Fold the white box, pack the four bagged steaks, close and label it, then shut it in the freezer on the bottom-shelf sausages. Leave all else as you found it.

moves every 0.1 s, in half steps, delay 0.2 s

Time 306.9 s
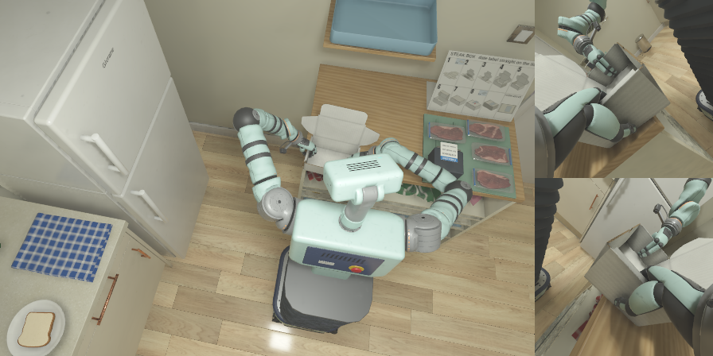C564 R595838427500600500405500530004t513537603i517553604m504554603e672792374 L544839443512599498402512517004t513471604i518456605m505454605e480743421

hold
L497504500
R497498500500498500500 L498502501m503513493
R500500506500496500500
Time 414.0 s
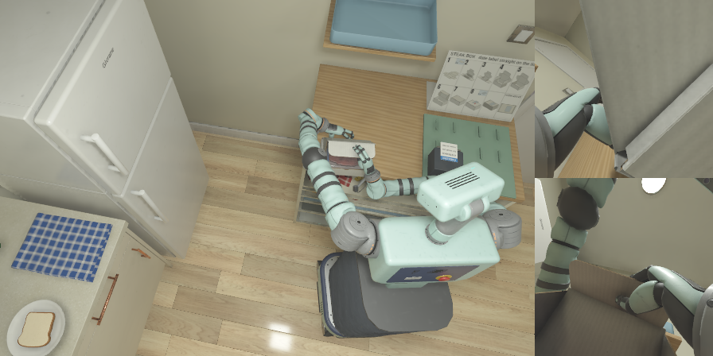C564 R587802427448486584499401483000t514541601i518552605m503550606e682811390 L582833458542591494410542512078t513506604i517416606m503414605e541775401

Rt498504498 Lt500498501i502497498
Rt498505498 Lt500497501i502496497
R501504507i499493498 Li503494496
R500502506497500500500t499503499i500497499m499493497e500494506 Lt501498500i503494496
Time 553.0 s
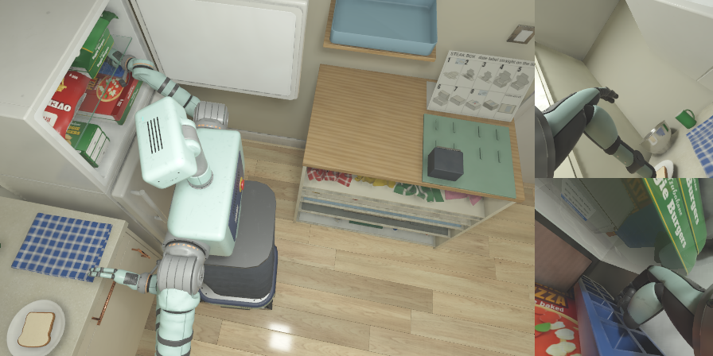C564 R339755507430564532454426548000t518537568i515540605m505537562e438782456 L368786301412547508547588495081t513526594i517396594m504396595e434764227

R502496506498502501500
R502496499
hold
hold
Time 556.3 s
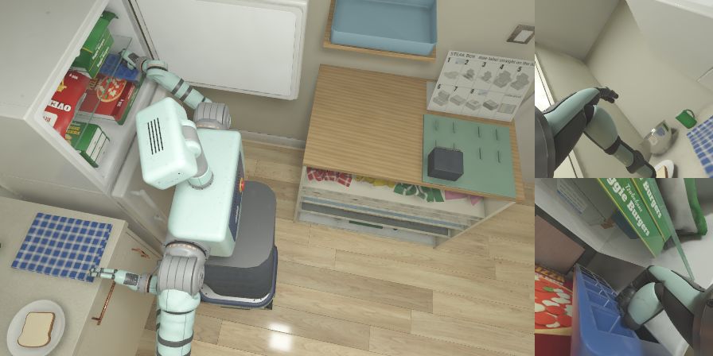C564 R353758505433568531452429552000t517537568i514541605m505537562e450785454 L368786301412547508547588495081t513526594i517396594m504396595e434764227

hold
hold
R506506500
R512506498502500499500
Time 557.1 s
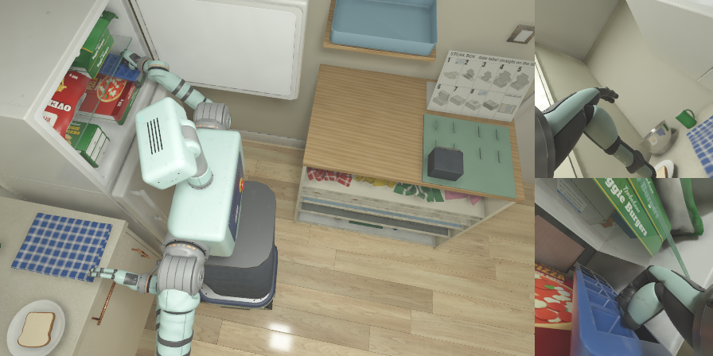C564 R356759504435569531452431554000t518536568i514541605m505537562e452786454 L368786301412547508547588495081t513526594i517396594m504396595e434764227

R522500495497502497500t500501500
R523500493496502495500t501500500
R523500493497500497500
R520498493497500497500t501500500i500498499
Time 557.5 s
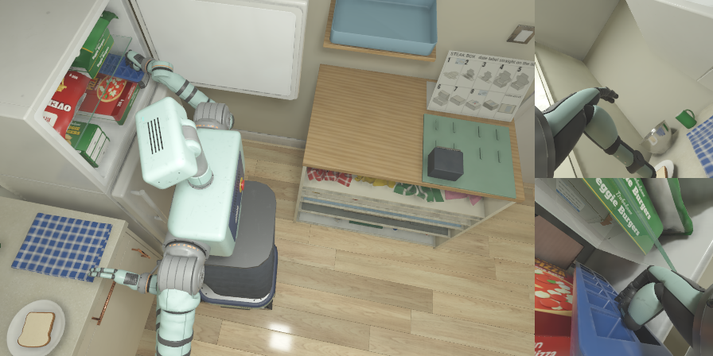C564 R361759503437571530451433556000t517537568i515538604m505537562e455787453 L368786301412547508547588495081t513526594i517396594m504396595e434764227

R520496493496502495500
R520494493496502495500t500501500
R516496494t500501500i499503501
R512496495499500498500i499504502
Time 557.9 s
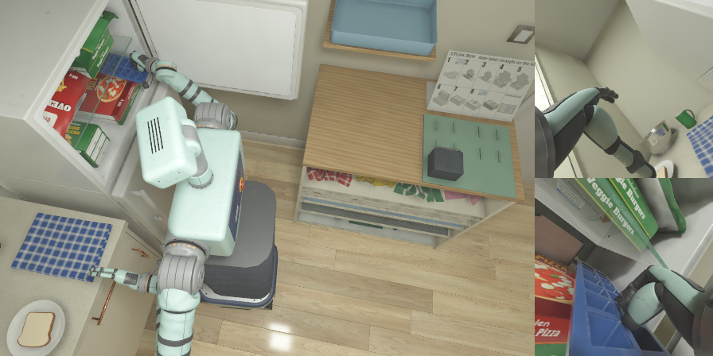C564 R366759502439574529450436558000t518536568i515536603m505537562e458786453 L368786301412547508547588495081t513526594i517396594m504396595e434764227

R507498496
Ri500501500
Ri500501500
hold
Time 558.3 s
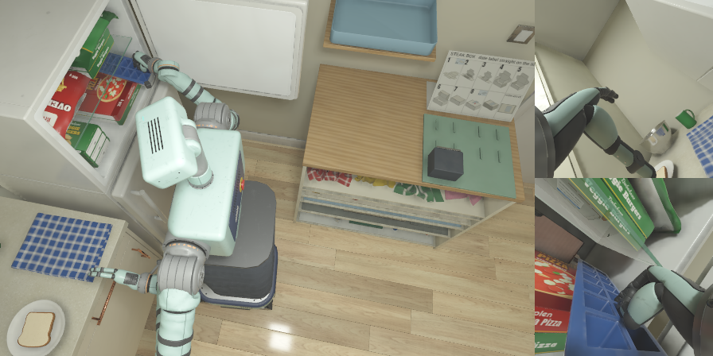C564 R368759501440575528449437559000t518537568i515539604m505537562e459787453 L368786301412547508547588495081t513526594i517396594m504396595e434764227

Ri500502501
Ri500500501
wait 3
R500490500
R500484497503500503500
R500478494504498505500
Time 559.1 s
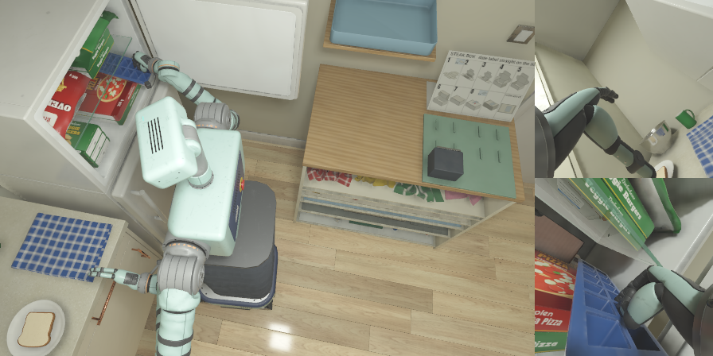C564 R368758501440575528449437559000t518537568i515540604m505537562e459786453 L368786301412547508547588495081t513526594i517396594m504396595e434764227

R499476490505494506500
R495484473508488506500
R490492454512482505500
R484494440514476507500
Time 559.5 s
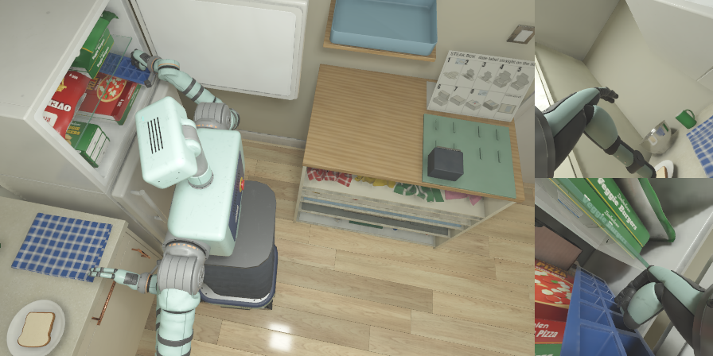C564 R367754498436571529449432553000t518537568i515540604m505537562e460786453 L368786301412547508547588495081t513526594i517396594m504396595e434764227

R478498434515472508500
R477500436515472508500
R474500438514472507500
R463500447514474507500
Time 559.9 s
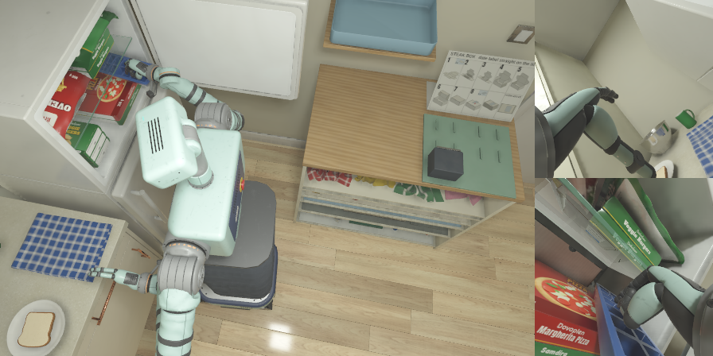C564 R363754484427564523445424535000t518537568i515540604m505537562e465787452 L368786301412547508547588495081t513526594i517396594m504396595e434764227

R453504456511476507500
R447506459511476507500
R446504462512476505500
R454504468508478504500
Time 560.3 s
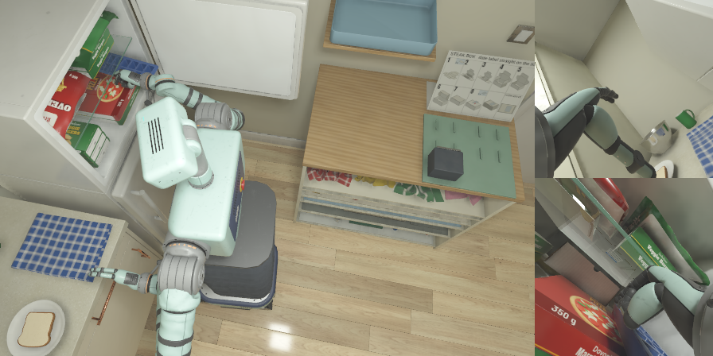C564 R353755472420559515444419517000t518537568i515540604m505537562e463785454 L368786301412547508547588495081t513526594i517396594m504396595e434764227

R465502474505484503500
R481498484504492502500
R495498494
hold
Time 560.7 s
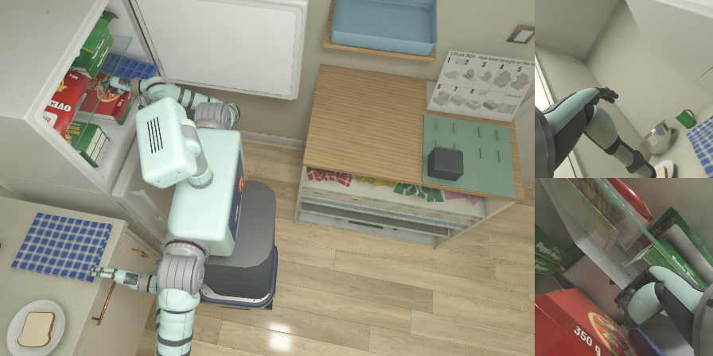C564 R345756467418556509444417506000t518537568i515540604m505537562e460782459 L368786301412547508547588495081t513526594i517396594m504396595e434764227

hold
Ri501505501m500495502
Ri502509502m500499506
Rm500504510
Ri501519504m499505511
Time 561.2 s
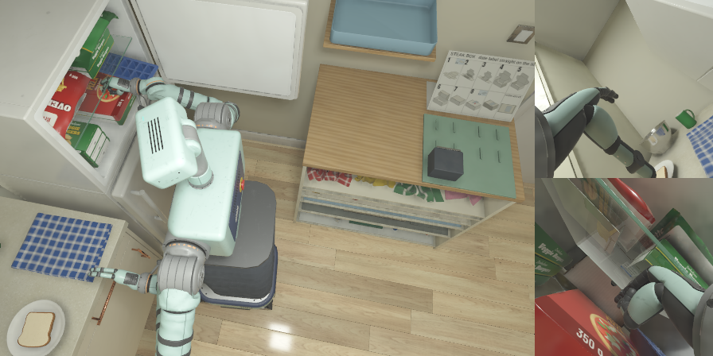C564 R345756467418556509444417506000t518537568i515543605m505534565e460782459 L368786301412547508547588495081t513526594i517396594m504396595e434764227

Ri501520503m499506511
Ri500520501m499507510
Ri500515499m500509510
Ri500513499m500510510
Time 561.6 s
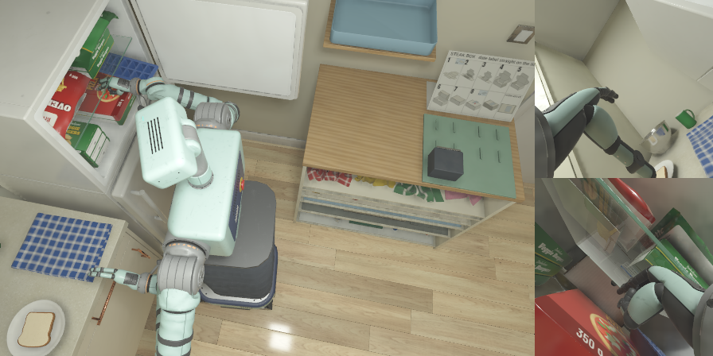C564 R345756467418556509444417506003t518537568i517564609m504541578e460782459 L368786301412547508547588495081t513526594i517396594m504396595e434764227

Ri501513498m500511509
Ri501513498m500512508
Ri501513497m500513507
Ri501513497m500514506
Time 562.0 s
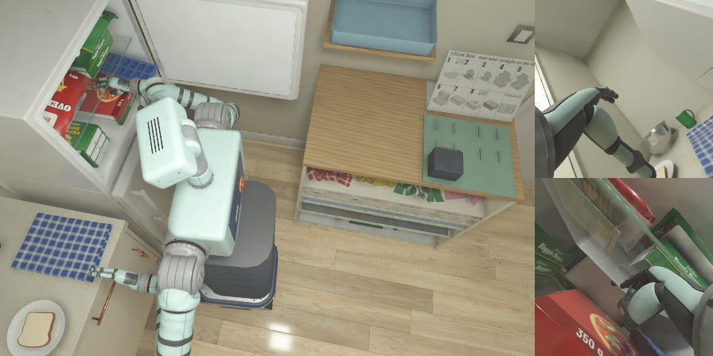C564 R345756467418556509444417506015t518537568i517576608m504553589e460782459 L368786301412547508547588495081t513526594i517396594m504396595e434764227

Ri500508498m500500504
Ri500504499m500495504
Ri500502499m500504504
Rm500515504
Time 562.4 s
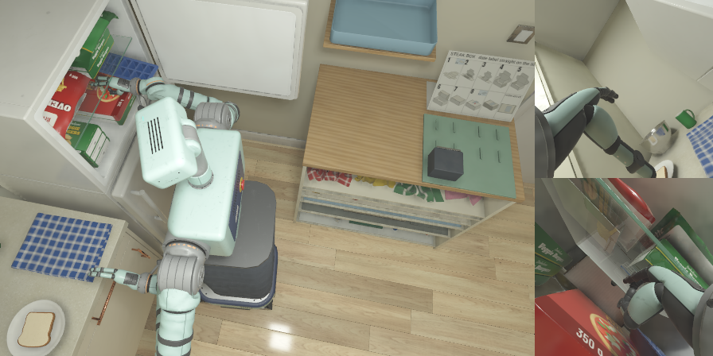C564 R345756467418556509444417506024t518537568i518588605m504560596e460782459 L368786301412547508547588495081t513526594i517396594m504396595e434764227

Rm500517504
Rm500513503
Rm500509502
Rm500507502
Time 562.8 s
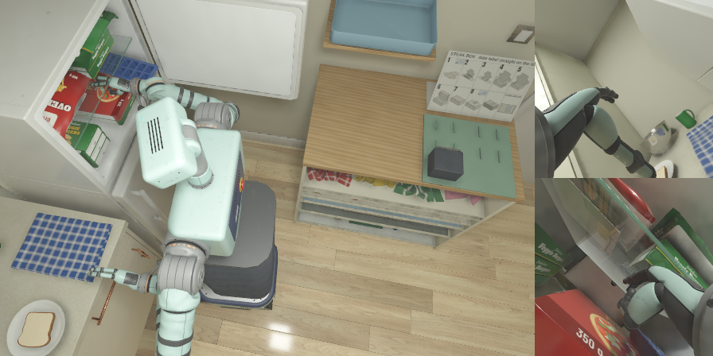C564 R345756467418556509444417506031t518537568i518586605m504576601e460782459 L368786301412547508547588495081t513526594i517396594m504396595e434764227

Rm500507502
Rm500506502
Rm500506502
Rm500505501
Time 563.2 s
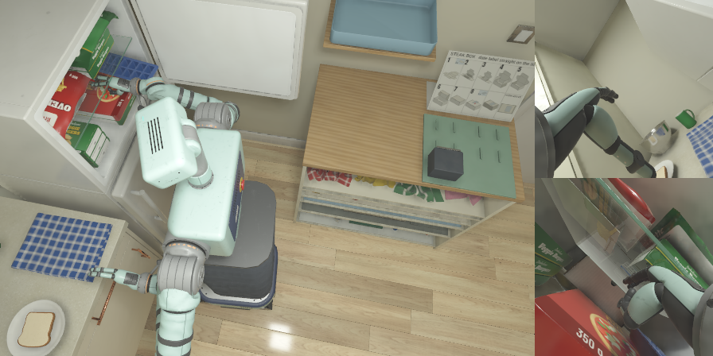C564 R345756467418556509444417506035t518537568i518586605m504584604e460782459 L368786301412547508547588495081t513526594i517396594m504396595e434764227

hold
R499496498500498500500
R489496493500496500500
R480496488501494502500
R468494480501490502500
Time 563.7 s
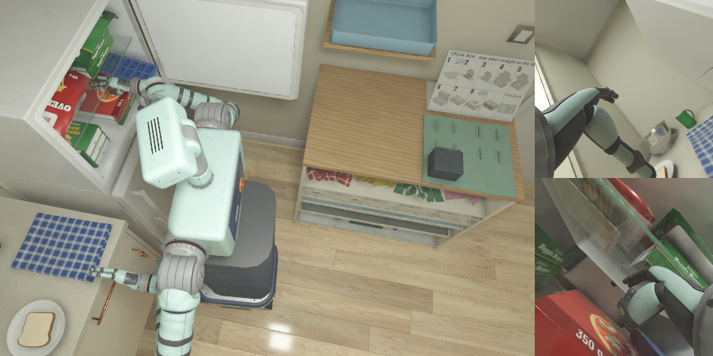C564 R344756466418556507444417505037t518537568i518586605m504589605e459781460 L368786301412547508547588495081t513526594i517396594m504396595e434764227

R459494477498488501500
R458494475498486501500
R458494475500486500500
R460492474500488500500
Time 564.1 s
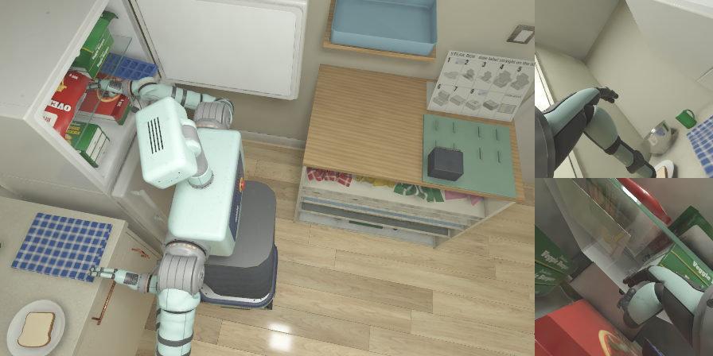C564 R336755461417555500445417500038t518537568i518586605m504589605e452778463 L368786301412547508547588495081t513526594i517396594m504396595e434764227

R462492474500488500500
R467494476500488500500m499502500
R469494476500488500500m499504500
R471494475500490500500m499506499
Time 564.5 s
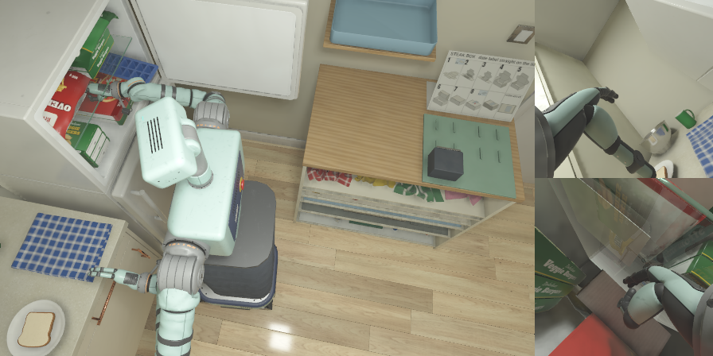C564 R327755455417555492445417495037t518537568i518586605m504588606e444774467 L368786301412547508547588495081t513526594i517396594m504396595e434764227

R474494475501490502500m500506499
R474494475500490500500m501505498
R475494477500490500500
R480496480502492499500m502502497
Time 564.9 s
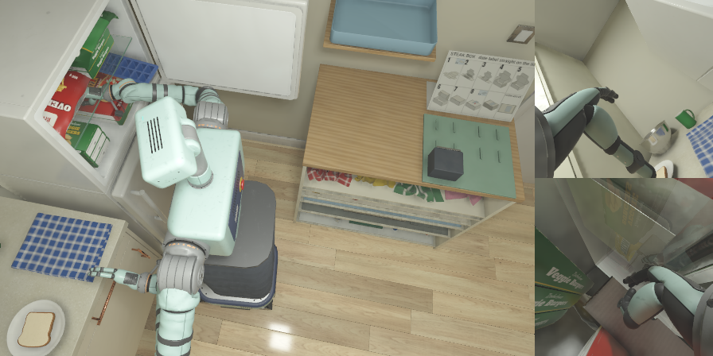C564 R320755450418555486446417491039t518537568i518586605m503592606e438769469 L368786301412547508547588495081t513526594i517396594m504396595e434764227

R488498486502494499500m503500497
R498502491m502498498
R503506495502498499500m502498499
R506508498502500496500i500504499m500498501
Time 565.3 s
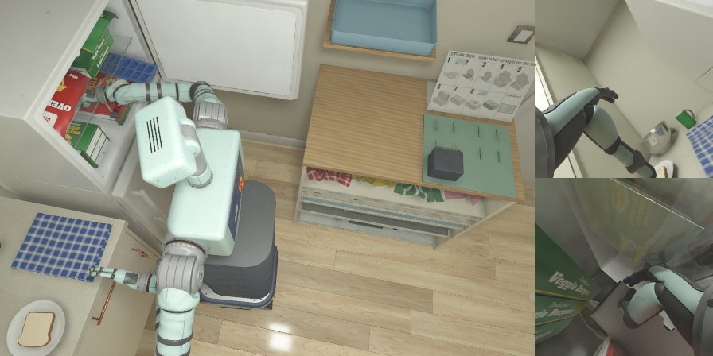C564 R317756447419555482446417489039t518537568i518587605m505590603e435765471 L368786301412547508547588495081t513526594i517396594m504396595e434764227

R506510498i501504498m499499502
R506512498500500497500m498500502
R504512499502500496500i501498501
R504510499502500496500i501492503m498500501
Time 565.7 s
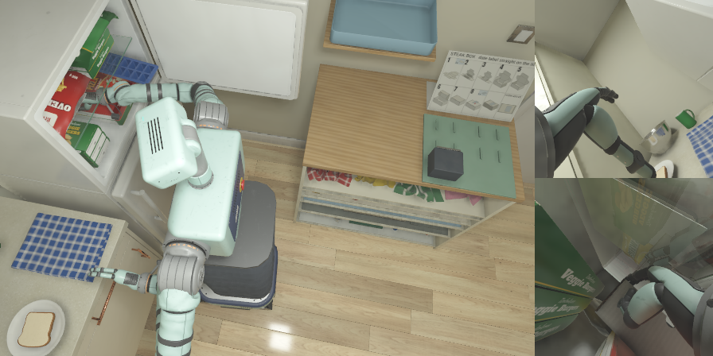C564 R318758446420557482444418488042t518537568i518594602m505590604e436766470 L368786301412547508547588495081t513526594i517396594m504396595e434764227

R503508500i501492504m498497502
R500508500i501490504m498494503
Rm498491503
Rm499488502
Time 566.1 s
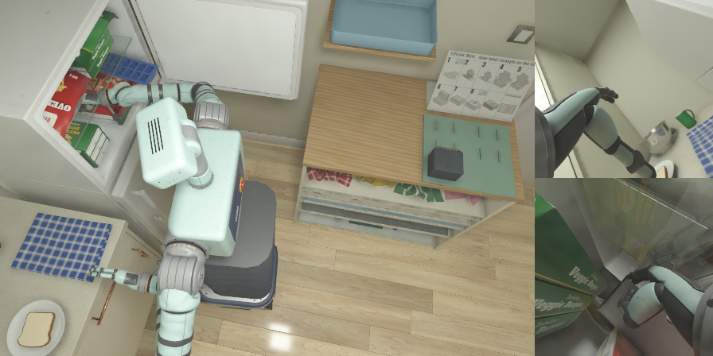C564 R318759446420557483444418488045t518537568i518596601m503593605e436766470 L368786301412547508547588495081t513526594i517396594m504396595e434764227

R500506503m499486501
Rm500488501
R501510504500500494500m500489500
R504512505i500492503
R508512506m500490500
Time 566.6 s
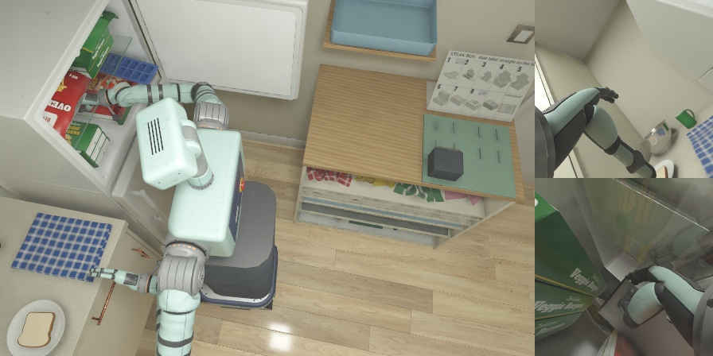C564 R318758446420557483444418487042t518537568i519594602m503590606e436766471 L368786301412547508547588495081t513526594i517396594m504396595e434764227

R511512507499498496500m500489500
R509510508
R508508506500498497500m499490501
Rm498490502
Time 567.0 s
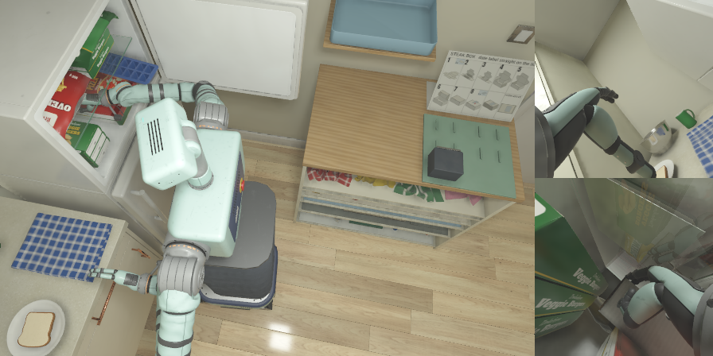C564 R320759446421558482443419487043t518537568i520595602m504590604e438764472 L368786300412547508547588496081t513526594i517396594m504396595e434764227

Rm498490503
Rm498489504
hold
Rm498489503
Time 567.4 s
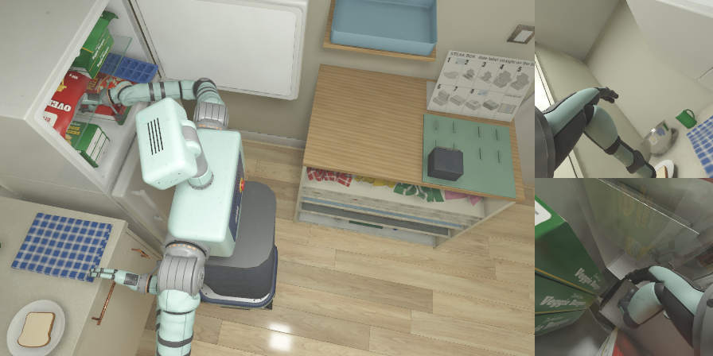C564 R321759446421558481444419486043t518537568i520595602m504590605e438763473 L368786301412547508547588495081t513526594i517396594m504396595e434764227

R498506507i500491504m498490501
R496502508m499491500
R495498510499502498500i500491504m499495499
R496496508m500499497
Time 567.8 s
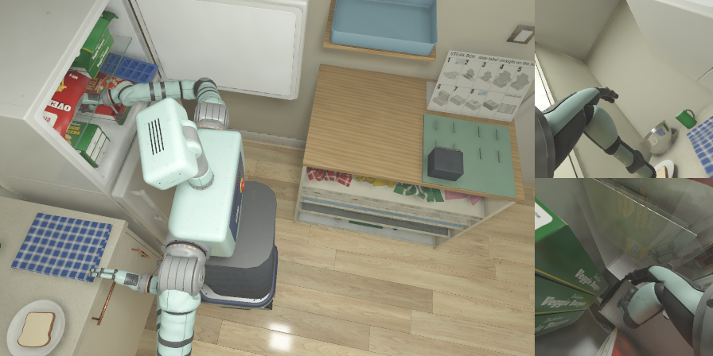C564 R321759446421558481444419486042t518537568i520594602m503589607e438763473 L368786301412547508547588495081t513526594i517396594m504396595e434764227

R498490507500502500500m500502496
R498486504498502501500m501505496
R498484501500502503500i500493502m501504500
R500484500500502503500m501502502
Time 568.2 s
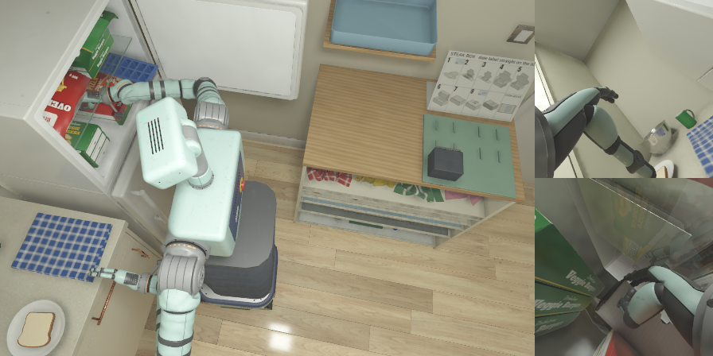C564 R321756447420557481445418487039t518537568i520590604m503587604e438763473 L368786301412547508547588495081t513526594i517396594m504396595e434764227

R502488499
Ri500498501m500501502
R502494499m500503502
R502494499m500504501
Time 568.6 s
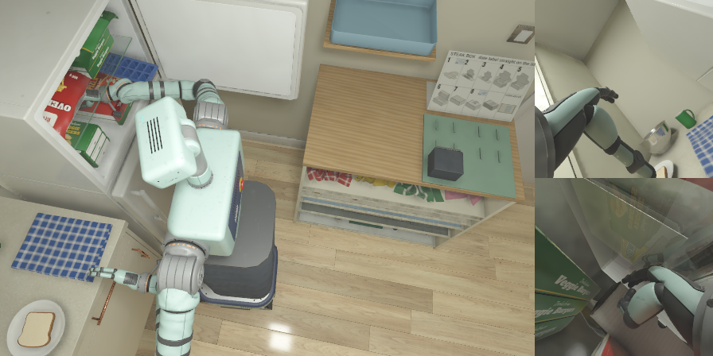C564 R320755447419556482446417488037t518537568i520584606m504588606e438765472 L368786301412547508547588495081t513526594i517396594m504396595e434764227

R502496499500502500500m500504499
R499496493m500502497
R495496488497500500500m500504496
R493494482496502501500m500505495
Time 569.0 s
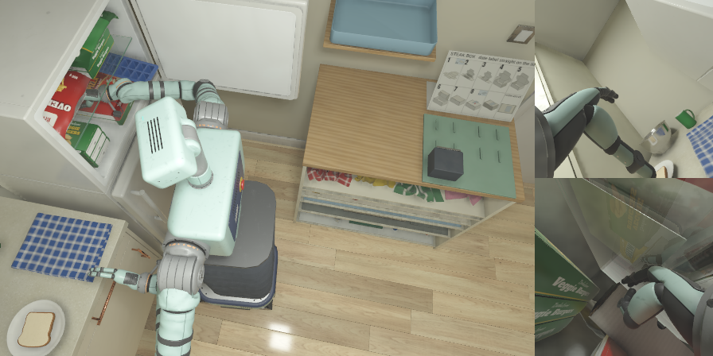C564 R320755447419556482445417488038t518537568i520583606m504592607e437766471 L368786301412547508547588495081t513526594i517396594m504396595e434764227

R490494479497502500500m500504495
R486492480497500500500
R483490483497500500500m501503498
R481490487m502506500
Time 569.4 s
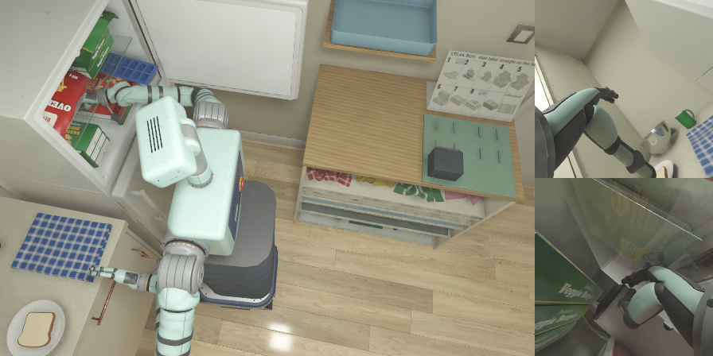C564 R318755444419555481445417492036t518537568i520583606m503589603e434770467 L368786301412547508547588495081t513526594i517396594m504396595e434764227

R482490491500500500500m503504502
R485490494m503501502
R488492495m502501502
R495496497m500502501
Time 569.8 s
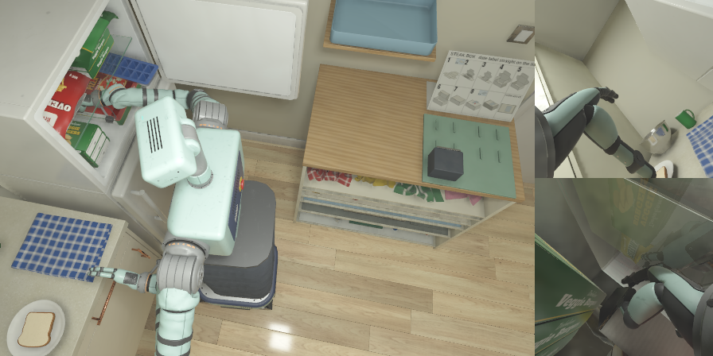C564 R313755442419555480445417493037t518537568i520583606m505590605e430770465 L368786301412547508547588495081t513526594i517396594m504396595e434764227

Rm497504500
Rm495503499
Rm494502497
Rm495502496
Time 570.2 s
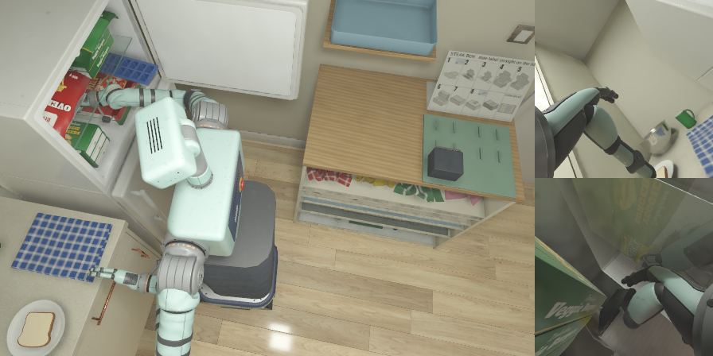C564 R311754442419555480445417493037t518537568i520583606m504591607e429770465 L368786301412547508547588495081t513526594i517396594m504396595e434764227

Rm498502496
Ri498497500m502502497
Ri498494501m505502498
Ri498494501m508503500
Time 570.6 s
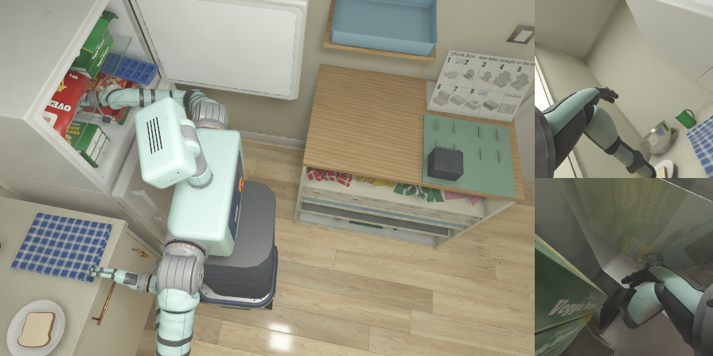C564 R311755442419555481445417493036t518537568i520583606m500589604e429770465 L368786301412547508547588495081t513526594i517396594m504396595e434764227

Ri499492500m509504501
Rm509502502
Ri500495500m504502502
Ri500494499m498502502
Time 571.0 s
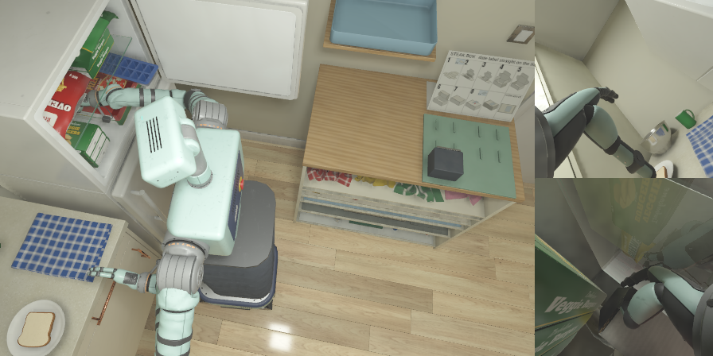C564 R311755442419555480445417493032t518537568i518574607m508590605e429770465 L368786301412547508547588495081t513526594i517396594m504396595e434764227

Ri500494499m490502500
Rm489500499
Ri500496499m490499498
Rm493500497
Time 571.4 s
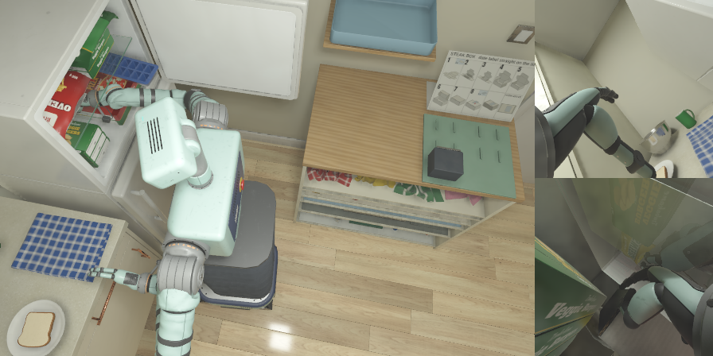C564 R312754442419555481445417493029t518537568i518567606m505591607e429770465 L368786301412547508547588495081t513526594i517396594m504396595e434764227

Rm498502496
Rm504502497
Rm510502498
R503496500m510503499
